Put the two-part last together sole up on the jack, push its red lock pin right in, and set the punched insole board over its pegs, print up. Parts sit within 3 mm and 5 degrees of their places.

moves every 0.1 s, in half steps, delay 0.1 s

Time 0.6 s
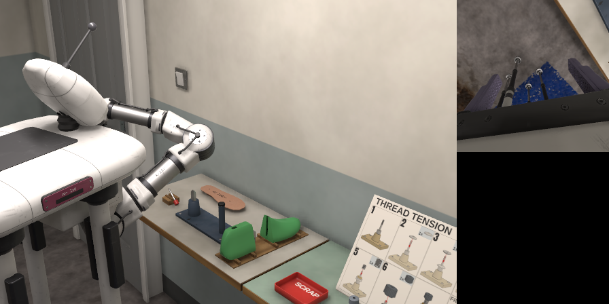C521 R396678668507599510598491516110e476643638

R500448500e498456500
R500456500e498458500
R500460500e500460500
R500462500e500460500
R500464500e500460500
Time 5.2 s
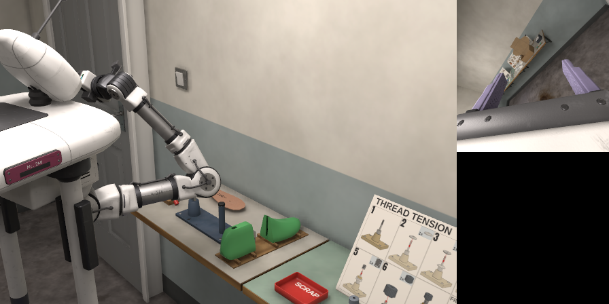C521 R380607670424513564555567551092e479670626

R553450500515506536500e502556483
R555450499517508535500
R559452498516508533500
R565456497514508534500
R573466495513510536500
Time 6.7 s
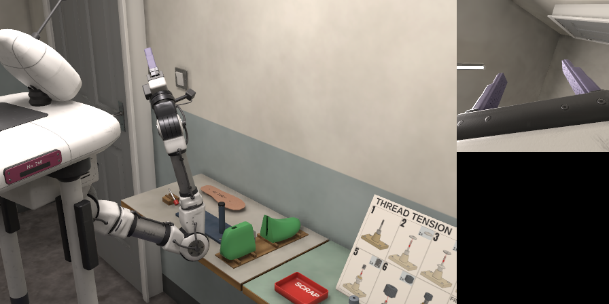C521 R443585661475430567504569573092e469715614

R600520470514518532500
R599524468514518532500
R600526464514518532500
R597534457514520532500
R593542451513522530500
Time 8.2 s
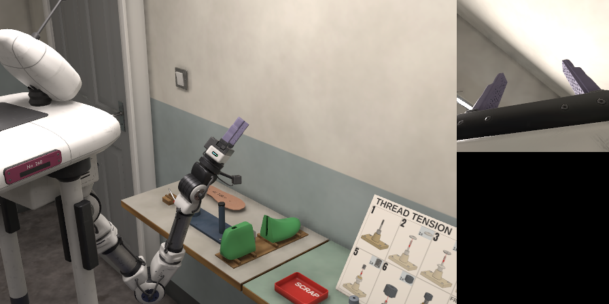C521 R510621615563425521516539590092e437747606

R526556403511532512500
R517552399511534510500
R509548397508536506500
R500546395507536503500
R489540394506536499500e467512498
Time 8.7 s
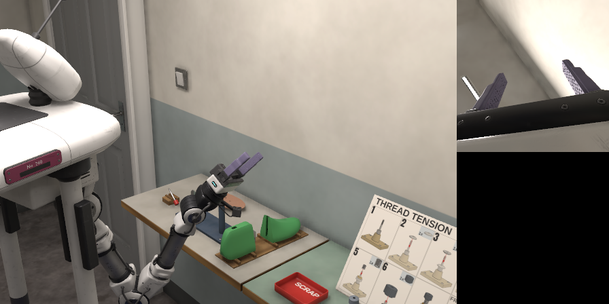C521 R515635588571430494540534585092e426752603

R477532394503536497500
R465526397501536494500
R456518401498536490500
R448510412495536487500
R442502421492534483500
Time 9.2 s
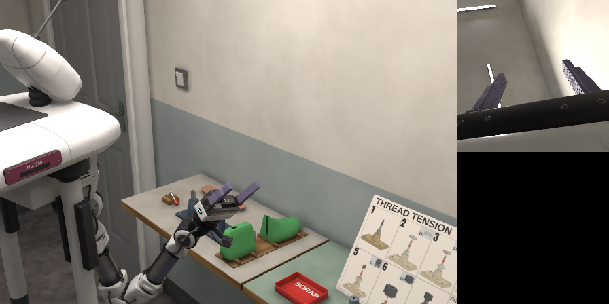C521 R506643561561426472568530567092e417755601

R437496433488530482500
R433492444483528481500
R431488461477524481500
R434486474473520482500
R440488490469516483500
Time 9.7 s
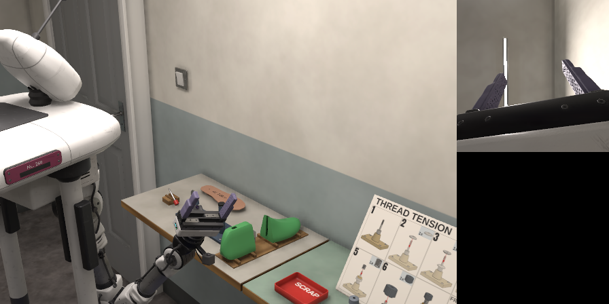C521 R488641546541413472587527543092e412757598

R449492500468512487500
R467498508473506492500
R480500511481502496500e486502483
R486504511484500500500
R487504513482500500500
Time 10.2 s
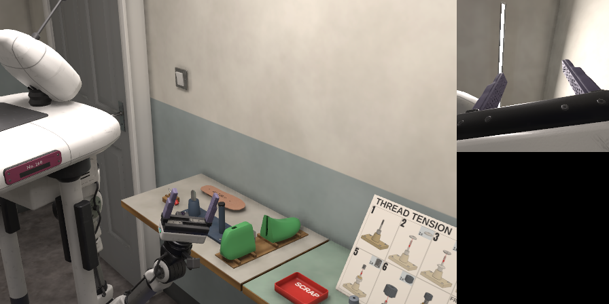C521 R478640547532406491591528529092e405758586

R490510517476498504500
R495522524471496509500
R503522520478496509500
R502510510
hold
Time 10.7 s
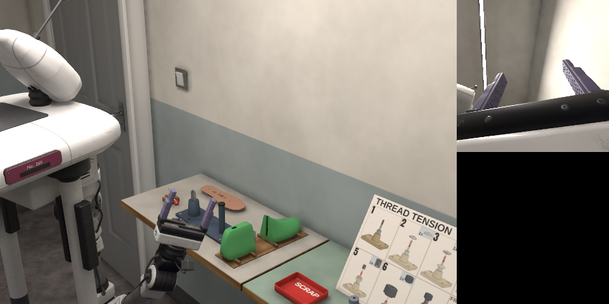C521 R477644552537408511589539525092e405758590

R500500500500500500500
hold
R506514509494496508500
R515534519484492518500
R525550521482490529500
R533560519487488534500
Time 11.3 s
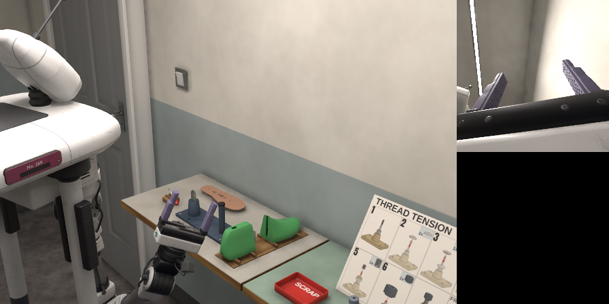C521 R479647554542411517586545525092e405758593

R537566516492488535500
R538568514496488536500
R535568510502488536500
R533570511507488537500
R531570511509488537500e509490547
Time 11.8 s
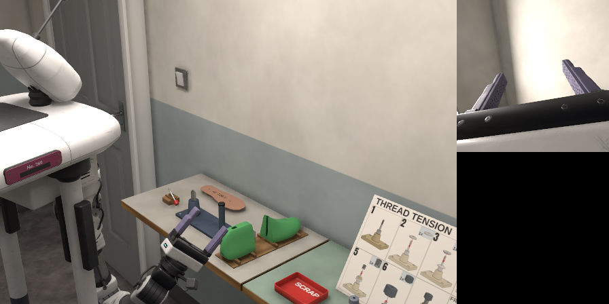C521 R488665558566430527563571531092e406757602

R530570513512488534500e514486552
R528570514514490534500
R527570518516488533500
R524568521518488533500
R520568524520490532500
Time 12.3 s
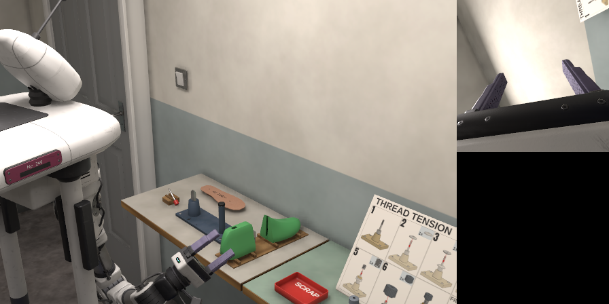C521 R496684562582450528534582546092e407754614

R518566531520490530500e510478559
R514564534521488530500e509476557
R513562536523488529500
R510562541523488529500
R505560548523488527500
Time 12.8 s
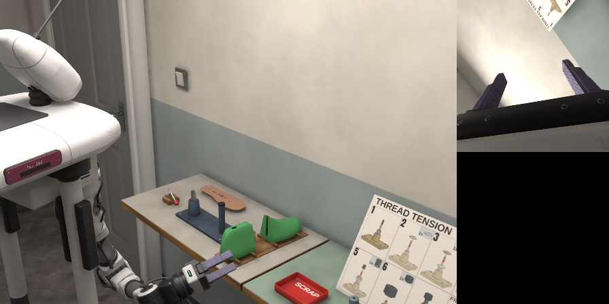C521 R501701570590468529506576565092e407749628

R504558550523488527500
R501556557523486527500
R498554562523486527500
R495550567525486527500
R492548570525486527500
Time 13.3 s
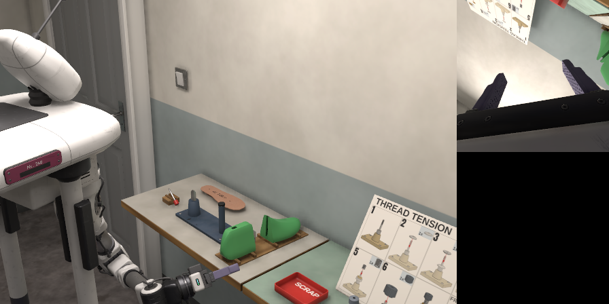C521 R502717584593484534480558579092e402742641

R489544575524486525500
R486540579524484525500
R481536585524482525500
R478532588524482525500
R473526593524482525500
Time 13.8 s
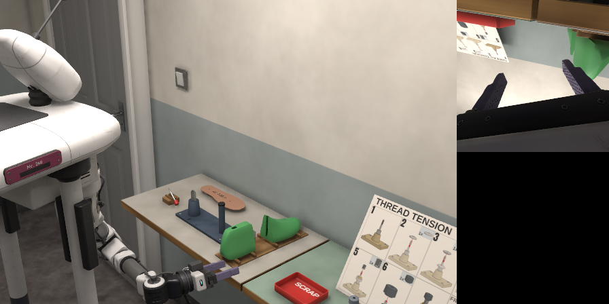C521 R498729605589496545458531585092e394733652

R469522594522482524500
R469516587519482520500
R473514576519484518500
R483508549513490511500
R492504520
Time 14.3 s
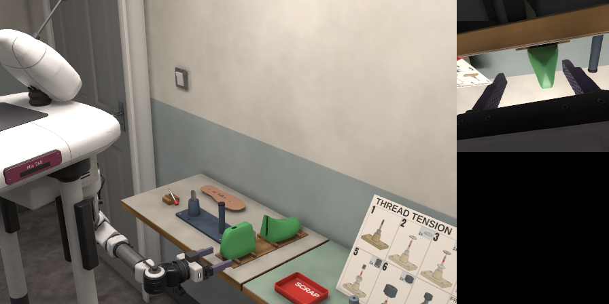C521 R491734628581503559441503581092e384721661

hold
hold
R517502512e511498504
R536504529500500502500e516496507
R544506537e517496504
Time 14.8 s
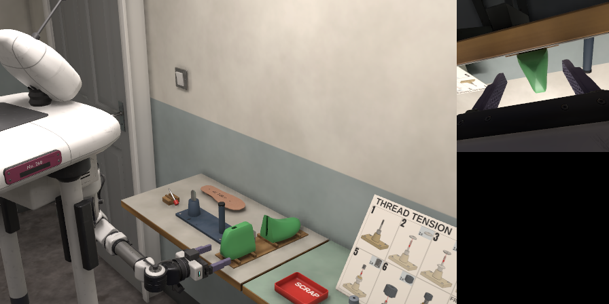C521 R491735632580503560440501580092e384720662

R543506535e517498502
R538506530498498500500e517500502
R533506525
R528506522
R523504519
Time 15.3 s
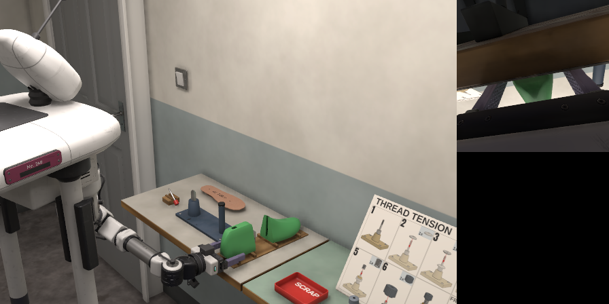C521 R502736641579504561439500579092e388720663

R513502511
R505500503
hold
R500500500500500500460
R500500500500500500460
R500500500500500500460
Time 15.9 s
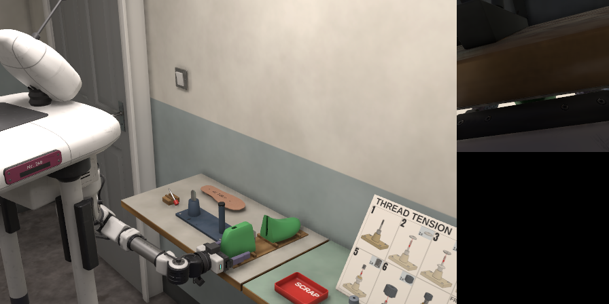C521 R506737643579504561439500579092e389720663

hold
R500500500500500500460
R500500500500500500474
hold
hold
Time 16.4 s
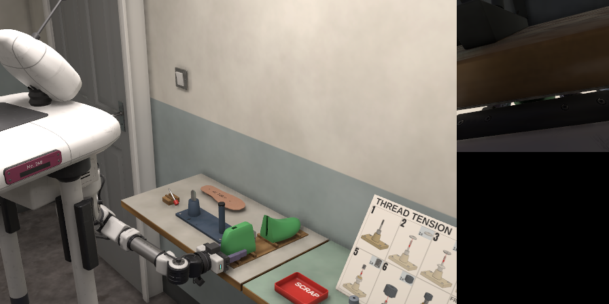C521 R506737643579504561439500579058e389720663

hold
hold
R494474501504502499500
R488446503510506500500
R480424511518508498500
R476418518528510495500
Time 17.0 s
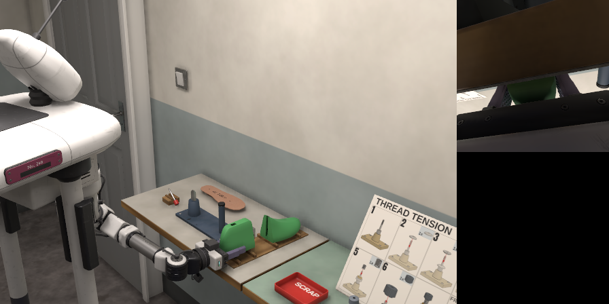C521 R504732643581502559441498581058e388717665

R474422522534512496500e465422535
R475428524536510496500e466420531
R475434526538508495500e466424522
R476440528538506497500
R478448528539506499500
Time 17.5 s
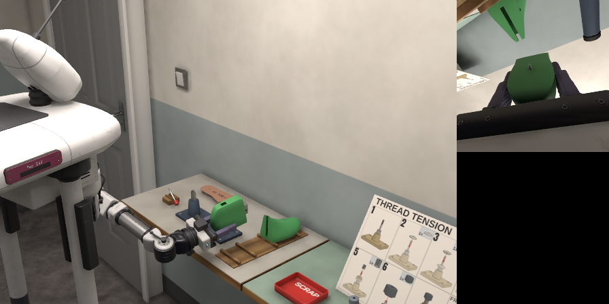C521 R498712649585483549448475582058e379697673

R477452526539504499500
R477458526538502497500
R480462527538500497500e481446505
R480466527539500499500
R481468525539500499500
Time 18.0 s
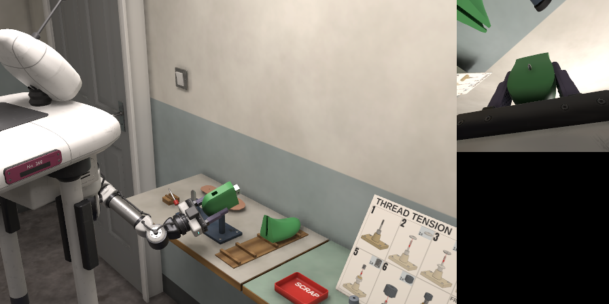C521 R492700656587466537450447569058e371680675

R482472527539498499500
R482474527539496499500
R482476527537496499500e491460498
R482478527537498499500e493458497
R484482526539496499500e491464498
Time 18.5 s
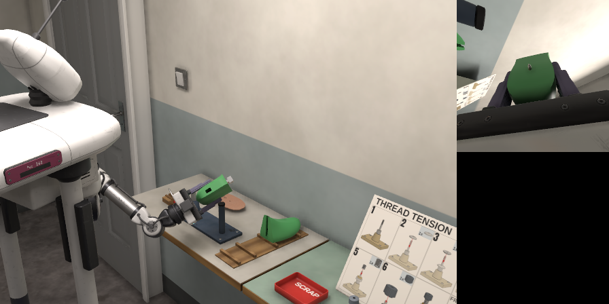C521 R487693663586455523449426545058e366669674

R484484526539496499500e480486492
R486484526537496499500e469498489
R486486526537496499500
R486490526537496499500
R486490526537496499500e488490495
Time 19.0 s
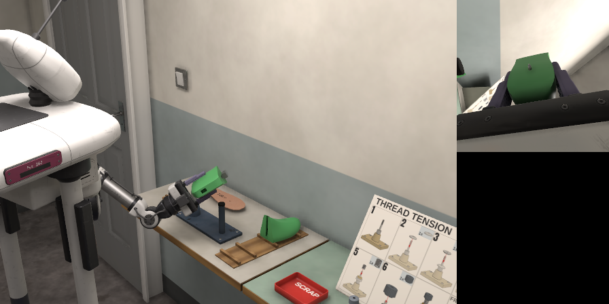C521 R483690670586449508448416514058e362664673

R486492528539496499500e480502492
R486492528539496499500e488504495
R488494526537498499500e502492500
R488496526537498499500e509484502
R488496526536498498500
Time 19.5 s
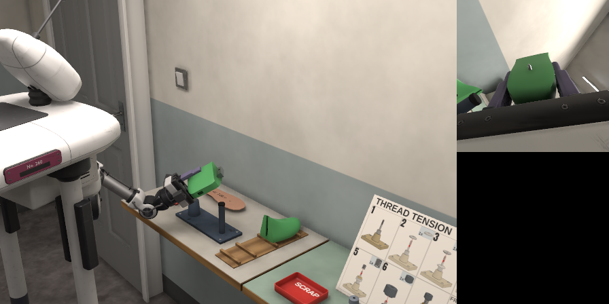C521 R479688678586449492448416482058e359662671

R490496525536500498500e500502500
R490496527538500497500e496514499
R488500528538500497500e502508501
R490500527538500497500
R491500525536502498500
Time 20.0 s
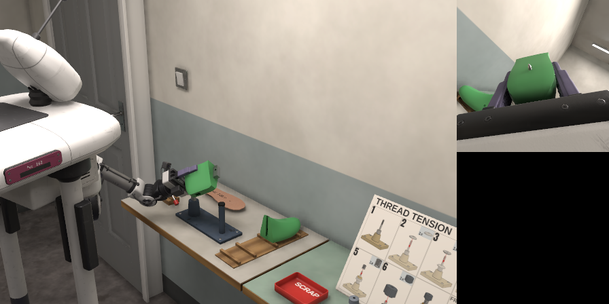C521 R476688685584453474447430453058e360661672

R490500527536504498500
R490502527536504496500
R492502527538506495500e527494510
R491504525538508495500e534494513
R492504527536510496500e533496511
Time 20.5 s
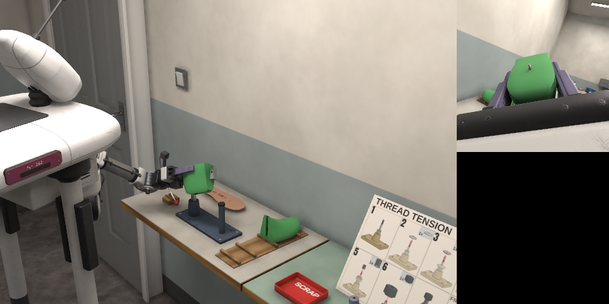C521 R473689692582464455442452434058e365660674

R492504527536510496500e533500511
R492502527536512496500e531510511
R492504527534514494500e529524510
R492506527534514494500e538524514
R492504529534516494500e548518513
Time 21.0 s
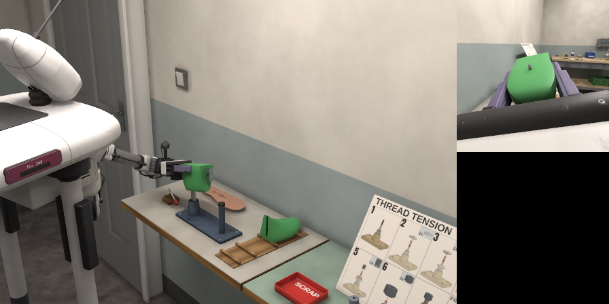C521 R471691699574479436433478429058e374662677

R492502529534518494500e552524512
R493504524530520495500e553526508
R495502515518512496500e539516507
Re513506503
hold
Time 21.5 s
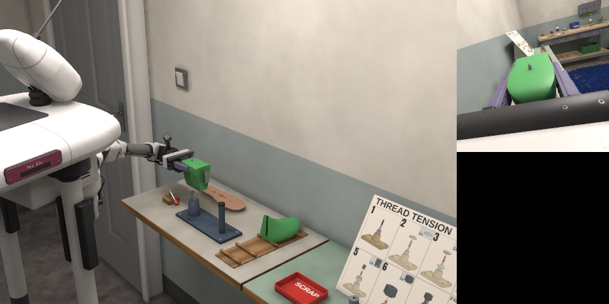C521 R469692706563496422422500437058e387667679

hold
hold
hold
R500496500500500500500
hold
hold
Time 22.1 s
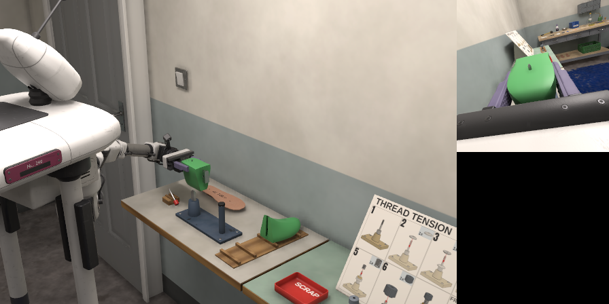C521 R469692706563496422422500437058e387667679

hold
R500508498
R500518498498500500500
R498524499
R500526498
